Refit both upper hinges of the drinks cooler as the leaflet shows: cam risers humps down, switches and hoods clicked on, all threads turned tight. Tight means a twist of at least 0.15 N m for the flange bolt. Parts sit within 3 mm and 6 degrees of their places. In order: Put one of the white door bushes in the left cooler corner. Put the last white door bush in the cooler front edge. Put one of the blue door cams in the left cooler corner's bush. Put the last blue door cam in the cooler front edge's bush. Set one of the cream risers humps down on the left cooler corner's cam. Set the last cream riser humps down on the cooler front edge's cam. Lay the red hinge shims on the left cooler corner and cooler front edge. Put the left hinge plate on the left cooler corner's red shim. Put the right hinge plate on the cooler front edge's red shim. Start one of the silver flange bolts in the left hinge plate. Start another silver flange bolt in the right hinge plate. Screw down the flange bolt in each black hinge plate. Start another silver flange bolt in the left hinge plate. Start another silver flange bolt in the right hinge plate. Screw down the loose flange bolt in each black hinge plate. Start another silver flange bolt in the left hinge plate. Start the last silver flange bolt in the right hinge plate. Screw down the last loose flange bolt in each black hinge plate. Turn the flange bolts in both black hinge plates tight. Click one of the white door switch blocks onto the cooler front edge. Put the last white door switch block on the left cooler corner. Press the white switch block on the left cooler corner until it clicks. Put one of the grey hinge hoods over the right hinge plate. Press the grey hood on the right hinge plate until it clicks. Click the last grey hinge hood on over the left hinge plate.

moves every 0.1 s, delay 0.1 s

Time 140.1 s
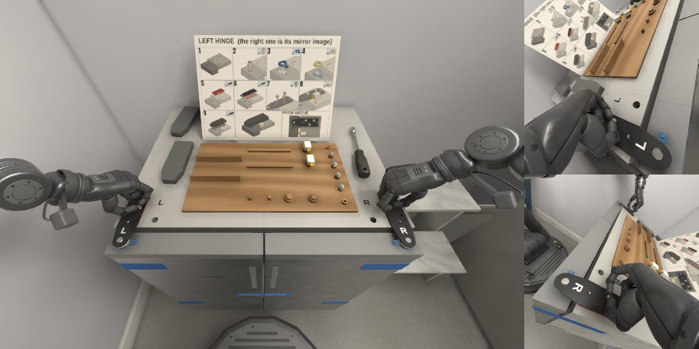C549 R582615321496600500402496521000t516534607i526552607m506545563r490542557l478541551e637553248 L425615321503600503425504434000t518464606i519443608m506455564r490457557l478459552e365553241 E500543

R501501497501539500500 L502500499500539499500
R501501497500538500500 L502500499500538499500e507496531
R501501497500538501500t505510495i499491495r499501499 L501500498500537500500
R501501496500538501500 L501500498500537500500
R500501496501537500500 L501500498499537500500
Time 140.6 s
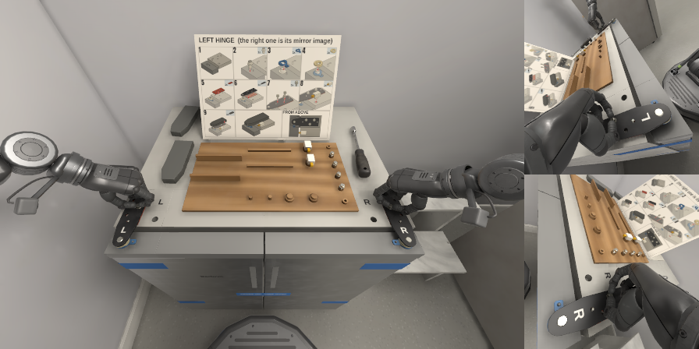C549 R582615321498600503436497577000t518535606i524554608m506545563r490543556l478542551e640553236 L425615321504600501400504493000t517464606i520443608m506455564r490457556l478458551e369552255 E500543

R499501495500536500500i495490494 L501500498499537500500
R498501496500537500500 L501500498499537500500
R499501497501540500500e499498514 L501500498500539500500
R501501498501544500500 L501500497500543500500
R503500498501548500500i498490494 L500500497500547500500e524495537
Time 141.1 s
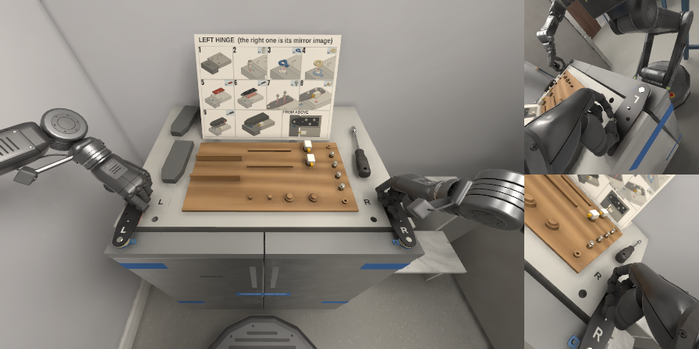C549 R582615320500600503488497599000t521538605i523552608m506545563r489543556l478542551e640554238 L426615321504600498413504549000t517464606i520444608m506455564r490457556l478458551e375553269 E500543

R503500497501555500500t497506498i498492496 L500500497499554500500
R504499497501561500500i499492495e478497566 L500500497499560501500e529494534
R505500495500564500500i501492495e471494567 L500500497500563501500
R504500494500558499500t499507497i502492495 L499500497500556500500e521491521
R503500493500535499500 L499500497500533500500
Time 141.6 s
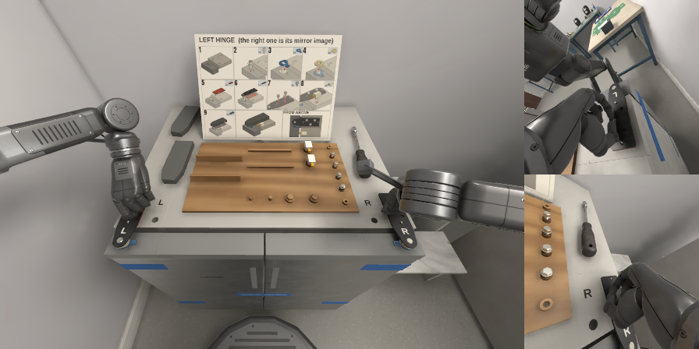C549 R582615320502600503573496568000t520540605i519550607m507545563r489543556l478542551e631552265 L426615320501600496489504599000t517464606i520444607m506455564r490457556l478458551e388550284 E500543

Ri501492495
L500500498500502501500
R500498498500499500500 L500498498500499500500
hold
Ri501493495
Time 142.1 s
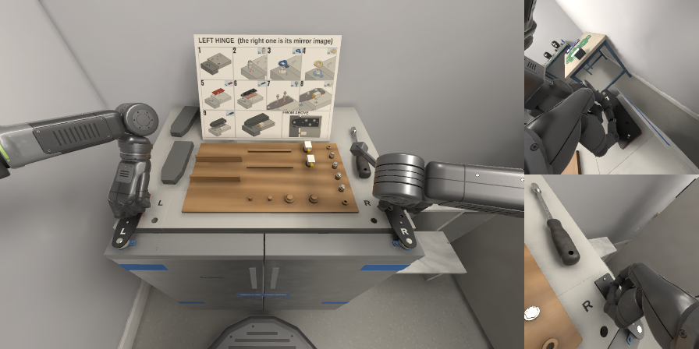C549 R582615320504600502590495543000t520540605i520550607m507545563r489543556l478542551e626552273 L426615319499600495519505598000t517464606i520444607m506455564r490457556l478458551e390549287 E500543

Rt499506496 Lt503491495m500500499r499500499
R501500497
R501499497t499504497i501496496m500500501r500500501l500499500 Lt502495498i500504498
R501498497t499498499i500503499m500498503l501498503 L501498498t499500500i500501500m500500501r501500500
R502498496500487501500t498491502i498512501m500500506r501498505l501498506 L501497499500487500500t500501500i500499500m500500501
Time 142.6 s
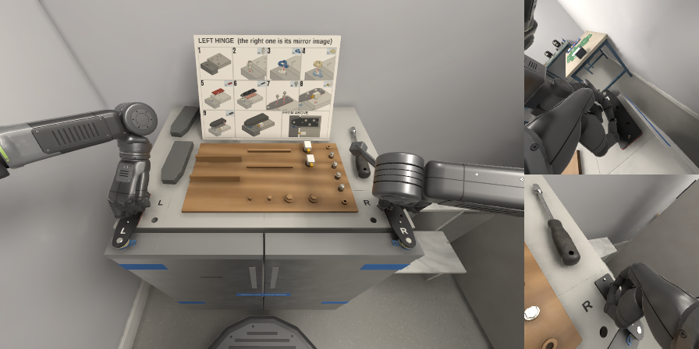C549 R582615321504600502590495544000t519540605i520550607m507545563r489543556l478542551e626552274 L426615320499600495518505598000t517465606i520445608m506455563r489457556l478458551e390549287 E500543

R504500494500465501500t498488503i498514501m500498508r501497509l501498507 L501498500500465500500t499502500i500498500
R504501494500448501500t499491502i498512502m500499507 L500499501500447500500t500503500i500497500e482503481
R502501496500441501500t499494502i499505500m500500506l501499503 L500499501500441500500t500504500i499494500m500501502r500501502l500501501
R500499499501442501500t500499500i500501500 L499498501500443500500t501502500m500501505r500503503l500501504
R499498500501447501500t500501500i500499500r500500501 L499499501500448500500i498496500m500501507r499502506l500501503
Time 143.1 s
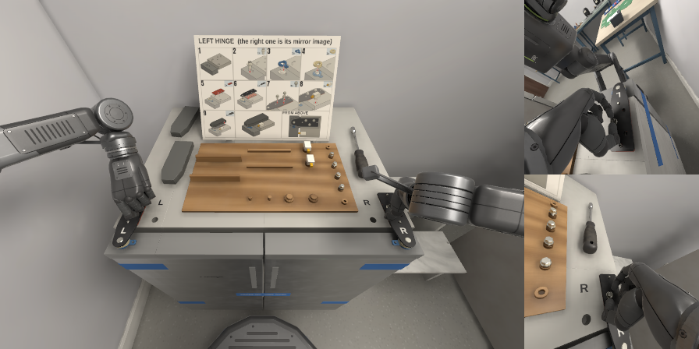C549 R583616320501600502540497592010t517529606i518565608m507543573r490540565l479539559e637553248 L426615320502600496449505586006t517468606i520440608m506456565r491458557l478459551e381551278 E500543

R499498500501452501500i500498500 L499499501501453500500m500500506r499501504l501501505e476501464
R499498501501456501500 L499499501501457500500m500500505r500500503
R499498501501459501500t500501500 L499499500501460499500r500500502l500500503
R499498501501462501500 L499499500500463499500m500500502r500500502l500500502
R500499501501463501500 L499500500500464500500r500500502e486498467
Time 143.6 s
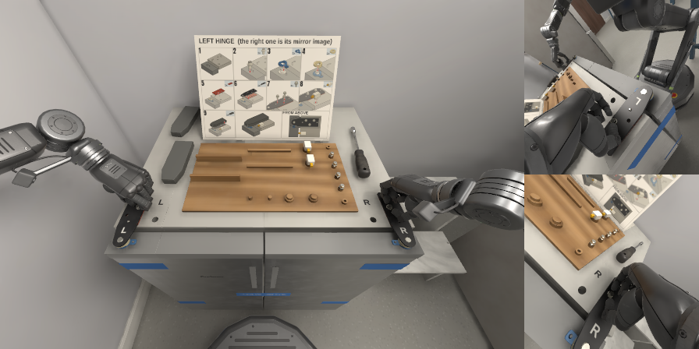C549 R583615320499600502470497595008t518530606i518563608m507544574r491540566l479539559e640553236 L426615321504600499405504531007t518469606i518438608m506457573r490459562l478460557e373552265 E500543

R500499501501463501500 L499499500500464500500m500500501r500500502l501500501
R499499501500463501500 L499499499500463500500r500500502l501500501
R499499500500463500500 L499500499500463500500r500500502
R498499500500461500500 L499500499500462500500l500501501
R498498500500459501500e494496531 L499499500500460500500
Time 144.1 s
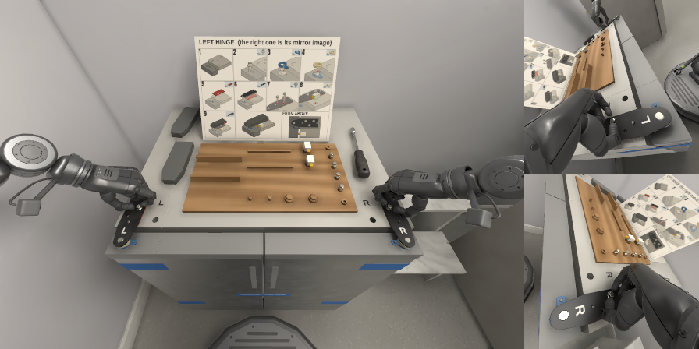C548 R583616321497600501419497559008t518531606i518563608m507544574r491540566l479539559e639553240 L425615322504600501405504469007t518469606i518438608m506457574r490460565l479460559e367552249 E500543

R498499500500460501500 L499499500500461500500
R498498500501462501500t500501500 L500499499501462500500
R498500499500463500500 L500499499500463500500
R499499499500463500500e487498534 L500499499500463500500
R499500499500463500500 L499500500500462500500
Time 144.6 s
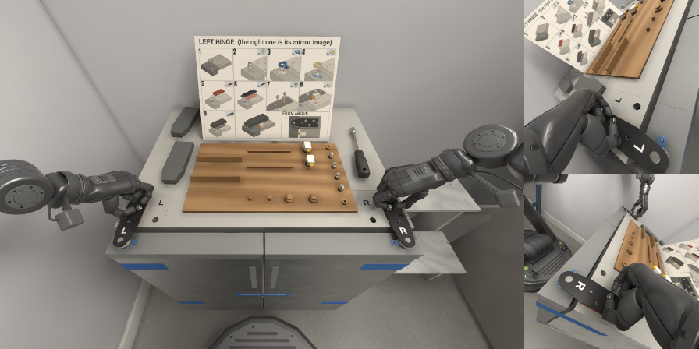C548 R582615321496600499400496495007t518531606i518563608m507544574r491540566l479539559e635552256 L425615321502600503444504417007t518469606i518438608m506457574r490460566l478461560e365553238 E500543

R500500500500462500500 L499500500500461500500
R499501499500460500500t500501500i500498500e481499535 L499500500500460500500t500498500i500502500
R499501499500455499500t500504500i501495500 L499500500501454501500t500495500i500505500
R499500499500448499500 L499500499500447501500
R500501498500443500500t500502500i501495500e473497535 L500500499500442500500i501505500e520498564
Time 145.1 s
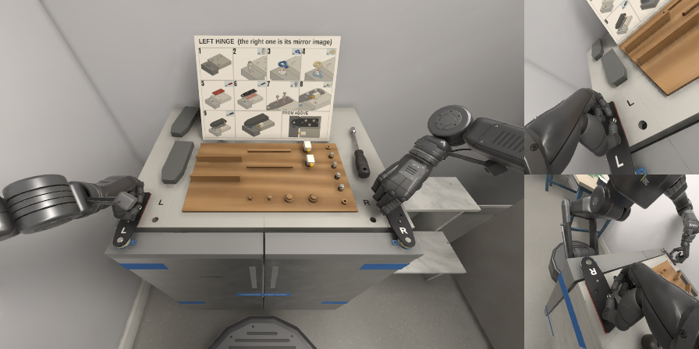C548 R581615320498600497432496426004t518533607i518560608m507544574r491540566l479539559e624552277 L424615321499600504519504402003t518466606i518440608m507457574r490460566l478461560e368553251 E500543

R500501498500440500500t500498500i500495500 L501500499500440500500i501505500e528496569
R500500497500440499500i500495500 L500499499500439501500t500502499i500501499
R499500497500442499500i500495500e481489519 L500499498499441502500t501499498i500502498m500500498r500500498l501500499
Rt500502499i501498498 Lt501498498m500500497r500500497l501499498
R500499499500498500500t500505498i501497497m500500498r499501498l500501499e497492502 L501499498499498501500t501496499i501503499l501500497
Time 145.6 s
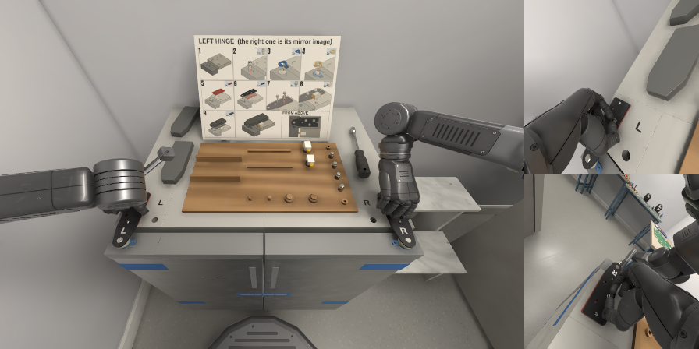C549 R582616319501600496517496402002t518532606i519555608m507544574r491540566l479539559e615549286 L424615320497600502590504456001t517466606i519444607m507457574r490460566l479461559e379554275 E500543

R500500500501530500500i501496497m500500497r500500497l500501498e506500494 L499500499499529500500i501504498m500500497r500500497
R500499500501548500500 L499500500499548500500t500496499i501505498m500500497r500500497l500500498
R500500500500558500500t500504499i500495498m500500497r500500497l500500497 L499500500500557500500t500495498i501506497m500500497l500500498
R501500500500560500500t501505498i501494497m500500497r500500497 L500500500500559500500m500500497r500500497l500500498
R501500500500557500500m500500497l501501498 L500500500500556499500t500494498i501507497m500500497l500499498
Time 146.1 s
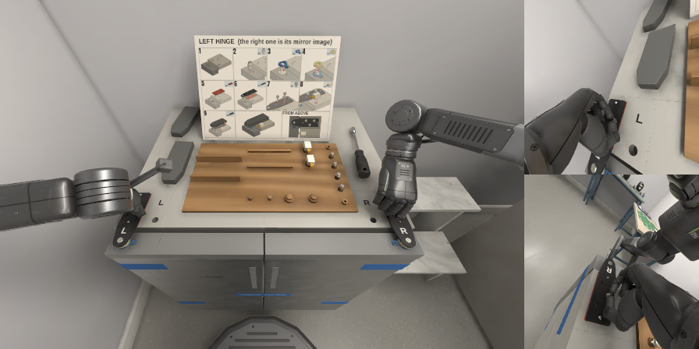C549 R581616320499600496463496407000t518534606i519555608m507544571r490540562l479540556e621550279 L424615321497600503553504415000t518465606i519444607m507457568r490460561l479461555e370553257 E500543

R502500500500554500500t501507497i502492496m500500497r500500497l501501498e526503464 L500500500500554499500t500493497m500500497r500500497l501499498
R502500500500549500500m500500497l500501498 L501500499500549499500i501508496m500500497r500499498l500499498
R502500499500544500500t501508496i501491495m500500497r500501498l500500498 L501500499501544499500t500492496i501509495m500499498l500499498
R502500499500540500500t502509496m500500497r500501498l500501498 L501500499501540499500i502510495m500499498r499499499
R502500498501538500500t502509495i501490494 L501500499500537499500r499499498l500499499
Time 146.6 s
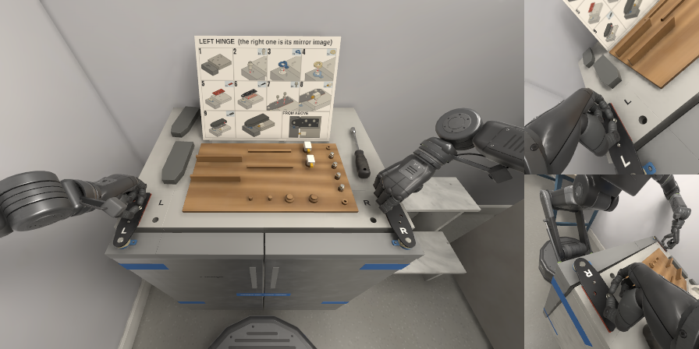C548 R581616321497600497408496460000t517534606i519555608m507544566r490540559l479541553e631551266 L425615321500600503478503403000t518464606i519444608m507456564r490459558l479460553e365553239 E500543

R503500498501537500500m500501498r499501498 L501500499500536500500
R503500498501537501500e513500464 L501500499500536500500
R502500498500537501500 L501500499500537499500r500498499
R502500497500539500500m500500499r500501499l500500499 L501500499500539499500
R503501497500541499500 L501500499500540499500e505498527
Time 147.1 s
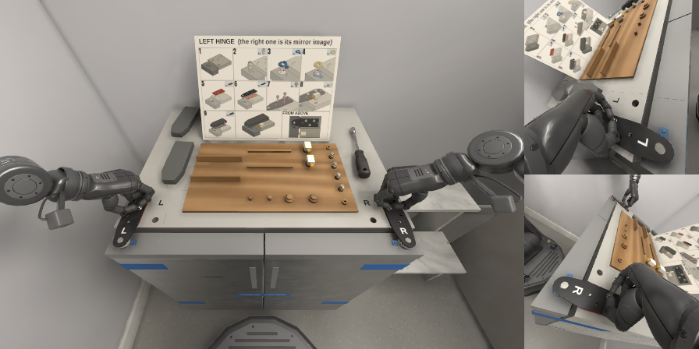C548 R582616321496600500403496523000t518535606i519555608m507545564r490542557l478542552e637552250 L425615322502600503424503435000t518464606i520444608m507456563r490458556l478459551e366553241 E500543

R503501497500542500500 L501500499500541499500
R502501496501541500500 L501500498500540499500
R502501496501538500500 L501500498500538500500
R501501496500536500500 L501500498499537500500e512498533
R501501496500536500500 L501500498499537500500
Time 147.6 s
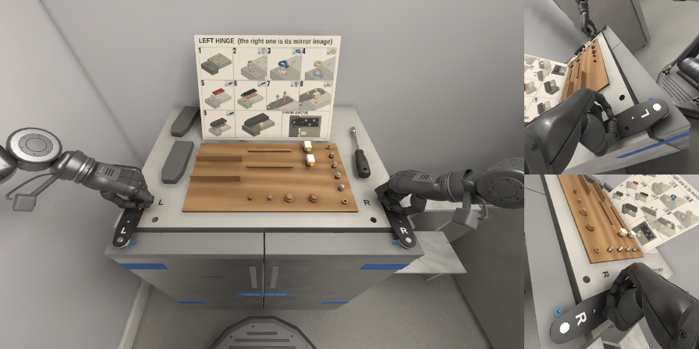C549 R583615321498600503444497583000t518535606i519555608m507545563r490542556l478541551e640553236 L426615321504600501400504504000t518464606i520444608m507456563r490457556l478459551e370553258 E500543

R501501496500537500500 L501500498499537500500
R501501496500538500500 L501500498499537500500
R500501495500542500500e497496521 L500500498499541500500e520499535
R500500495501547500500e494492535 L500500498500546500500
R500500496501551500500 L500500498500551499500e526493536
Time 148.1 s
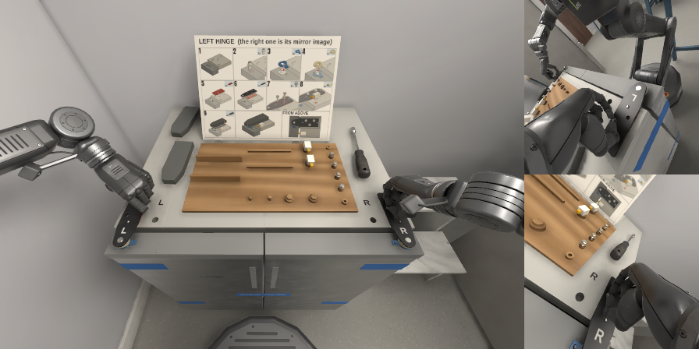C549 R583616321500600503508497600000t519535606i519556608m507545563r490542556l478541551e638552244 L426615321503600497424504565000t517464606i520444608m507456563r490457556l478459551e379552275 E500543

R500500496501556500500 L500500497500556500500
R499500496500558500500 L500500497499558500500
R499500496500560499500 L499500497499560500500e523495524
R498500497500551499500 L499499498499551500500e518488517
R498500497500530499500 L500499499500530500500
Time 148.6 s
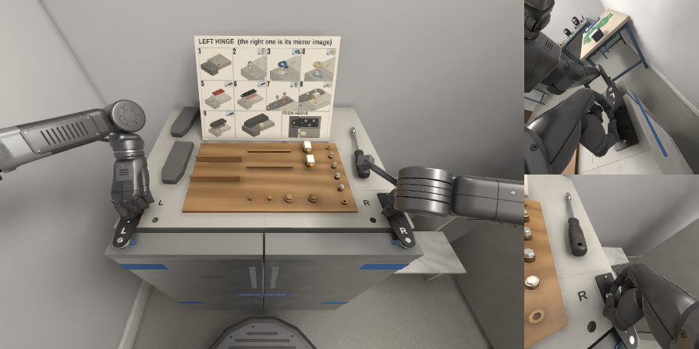C549 R583616320503600502587496550000t519535606i519555608m507545563r490542556l478541551e626550273 L426616320500600496511504599000t517465606i520445608m507456563r490457556l478459551e390549288 E500543

L500499499
L500499499500501500500
hold
hold
Rt499508497r500501500
hold
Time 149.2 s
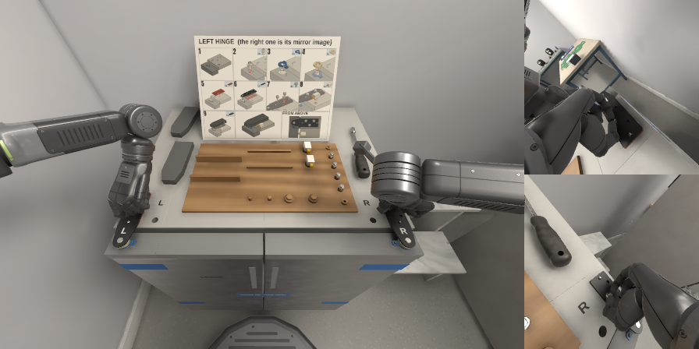C549 R583616319504600502594496534000t518535606i519555609m507545563r490543556l478541551e625550275 L426616320499600495527505596000t517465606i520445608m507455563r490457556l478458551e391548288 E500543

L501500499
Lt502492496i501509493m500499499l500500499
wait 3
R499499498t500507497i502491494 L500499499t501493497i500509494
R500498498500496500500t500503499i501496498 L500498499500496500500t500497499i499503498
R500498499500477500500t500499500i500501500 L500498500500477500500t500501500i499500500
R500498500500455501500e525497459 L500498501500455500500i499498500e487503487
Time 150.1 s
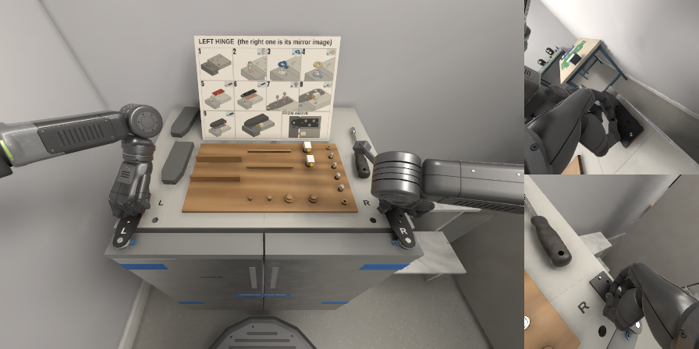C549 R583616319504600502592496538000t519535606i519555609m507545563r490543556l478541551e626550272 L426615320499600495523505597000t518465606i522445608m507455562r490457556l478459551e391548288 E500543

R500499500500442501500t500498500i499502500 L500498500500442500500t500503500i500498500
R500499500501440501500t500497500i499503500 L500498500500441500500t500503500i501497500
R500499500501442500500t500495501i499505500 L500499500500444500500t500504500i500495500m500500501r500501501l500500501e474503469
R499498500501446500500t500497500 L499499501500447500500t500502500i499495500m500501505r500500503l500500503
R499498500501451501500t500499500i500503500 L499499501500453500500i498497500m500502507r500502506l500501503
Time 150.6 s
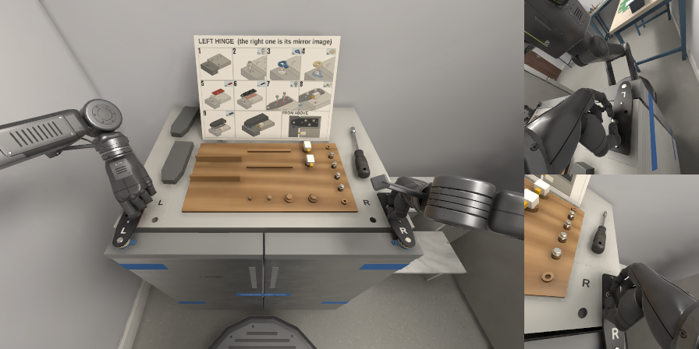C549 R583615320501600503523497597006t518531606i518560609m507545563r490543556l478541551e638552243 L426615321502600496434504575007t518469606i521440608m507455563r490457556l478459551e379550275 E500543

R499498501501456501500t500501500i500502500m500499504r500498503l500500502 L499499500500457500500t500499501i498498500m500502507r500501503l501502505
R500498501501460501500t499501500i500501499m500498507r500497504l500499503 L499499500501461500500i498499500m500500506r500502506l501501503e481500465
R500498501501463501500m500498508r500498507l501498506 L499499500501463500500m500500505
R500498502501463501500m499500506 L499499500501463499500i499500500r500501504l500500502
R499499501500463501500m499501504r500500504l500500503 L499500499500464499500r500500502
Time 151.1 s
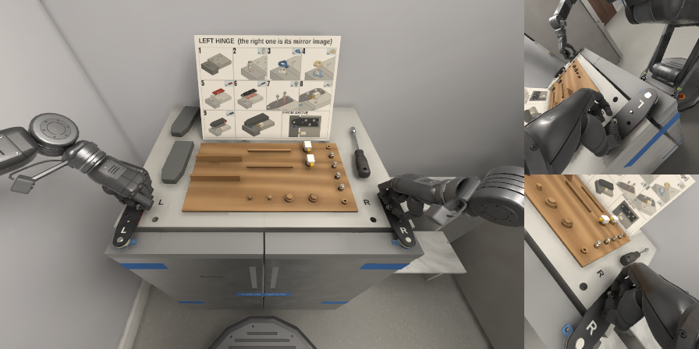C549 R583615320498600502453497588006t518531606i518563608m507542570r490540562l479540556e640553235 L426615321504600499401504513007t518468607i518437608m507456573r490459564l478460556e370551258 E500543

R499499501500463501500m500501503r500500502l500500502 L499500500500464500500r500500502
R499499500500460500500r500500502l500500502e498494522 L499500500500461500500l501500502
R498499500501458500500r500500502 L499499499500458500500
R498498500501458501500 L499499499500458500500
R498499499500459501500 L500499499500460500500l500501501
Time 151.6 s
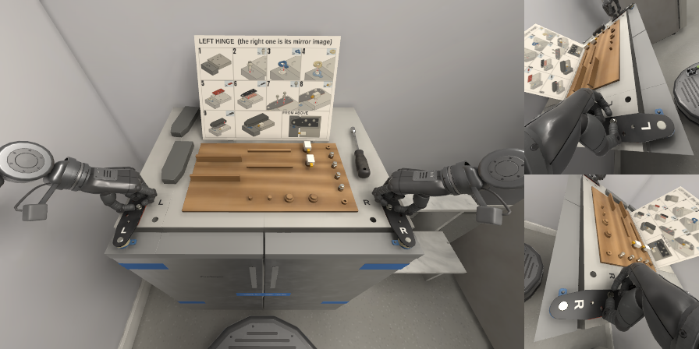C548 R582615321497600501408497539007t518531606i518563608m507543574r490540566l478540559e638551247 L425615321503600502415504448006t518468607i518437608m507457574r490459566l479460559e366552242 E500543

R498499500500462501500 L500499499500463500500
R499499500500463500500 L499499499500464500500
R499500499500463500500 L499500499500463500500
R499500499500462500500 L499500500500462500500
R499501499500462500500t500501500i500498500 L499500500500461500500t500499500i500502500
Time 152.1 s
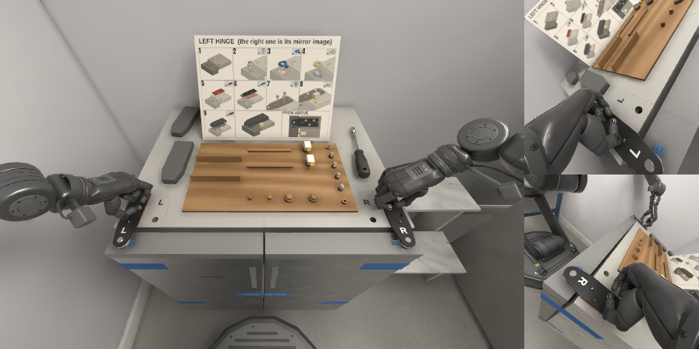C548 R582615320496600498404496474007t518531606i518563608m507543574r490540566l479540559e632551263 L425615321501600503464503407006t518468607i518437608m507457574r490459566l478461560e365553238 E500543

R499501499500458499500t500505500i501495500e480498535 L499500500500457501500t499495500i500505500e504496527
R499501499500453499500 L500500499501451501500
R500500499500448500500i501495500e474495537 L500499500501447501500i501505500
R499500498500443500500t499498500i500495500 L500500499500443500500i500503500e523495565
R499499498500441499500i500495500 L499500499500441500500t500502500i500501500
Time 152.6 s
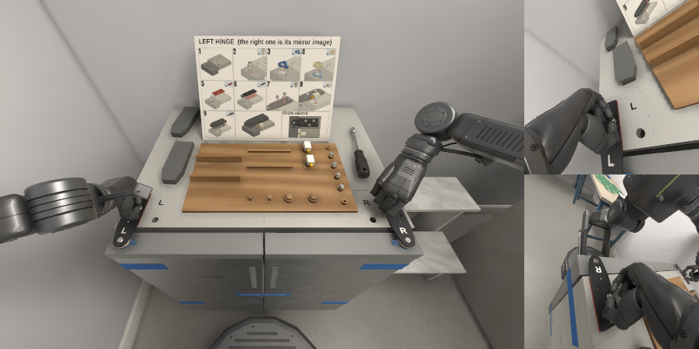C549 R582616320498600496452496412001t518534607i519557608m507544574r490540566l479540559e621550280 L425615321498600504542504409000t517464607i519442608m507457574r490459566l478461560e370551259 E500543

R499500497500440499500i500495500 L499500498499439501500t501500498i500503498r500500499l501500499
R500499498500457499500t500502499i500499499 L500500497499456501500t501499498m500500498r500500497l501499498e528501544
R500499499500489500500t501506497i501496497m500500498r500500498l500500499 L501499498499488501500t501497498i501504498m500500497
R501500500500522500500t501510496i501493495m500500497r500500497l501500497e505500495 L500499499499521501500i501505498m500500497r500500497l500500498
R501500500500546500500t501507496 L500500499499546500500t501496499m500500497r500500497l500500498
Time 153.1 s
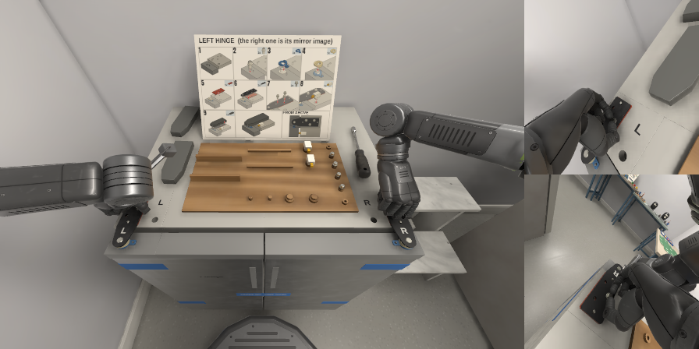C549 R581615319501600495511495401000t517534606i519555608m507544573r490540565l478540559e616549285 L425615320496600502587504451000t518464605i519443607m507456572r490459564l479460558e378551272 E500543

R501500500500559499500t502508497i502491496m500500497r500500497e521504477 L500500500500559500500t500497499m500500497l500500498
R501500500500562499500t502508496i502491495m500500497r500500497l500500498 L500500500500562500500t500496499i501505498m500500497r500500497l501499498
R502500500500559500500t502509496m500500497l500500498e527501464 L501499500500558500500t500495498i501507497m500500497r500500497l501499498
R502500499500551500500i501491494m500500497r500500497l500500498 L501499500501550500500t500494497i501508496m500500497l501499498
R502500499500545500500m500500497l500501498 L501500499501545499500t500493497m500500497r500499497l500500498
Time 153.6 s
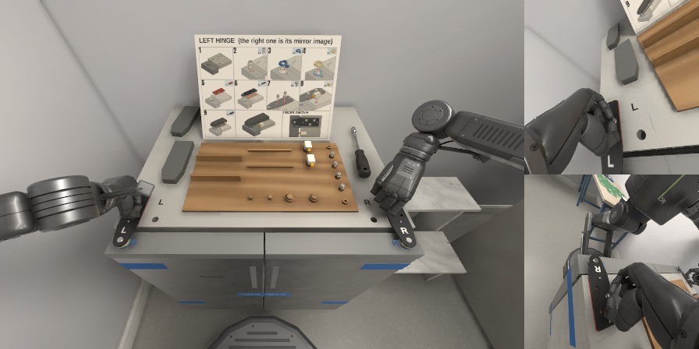C549 R581616320497600496425496434000t516535606i520554608m507544568r490540561l479540555e627551272 L425615321499600503510503401000t518464606i519444608m507456567r490459560l479460554e366552244 E500543

R503500499500542500500m500500497r500501497l500501498 L501500499500542499500t501492496i502509495m500500497l500500498
R503500498500540500500 L501500499500539499500t501491496i502510494m500499498r500499498
R503500498501539500500m500500497r500501498l500501498 L501500499500537499500m500499498l500499498
R503500497501538500500 L501500499500536499500r500499499
R503500497500538500500 L501500500500537500500
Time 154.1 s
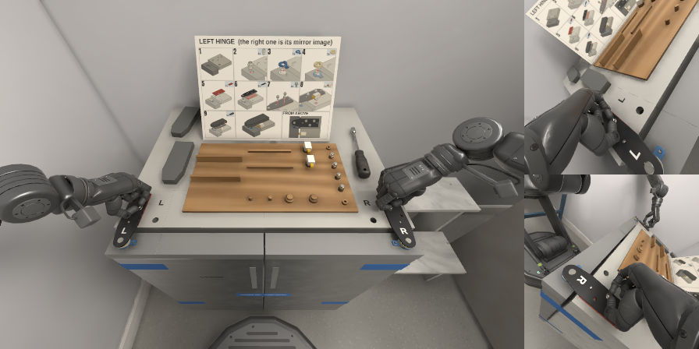C548 R582616321496600499400496497000t516535606i520555608m507544564r490541557l478541552e636552254 L425616321502600503444504417000t518464606i518444608m507455563r490458557l479459552e365553238 E500543

R502501497500538500500m500501499r499501499 L502500499500538500500
R502501497500539500500 L502499499500539499500r499499499
R502501496500539500500 L502499499500538499500e505495527
R502501496500538500500 L502499499500537499500
R502501496500537501500 L502499499500537500500
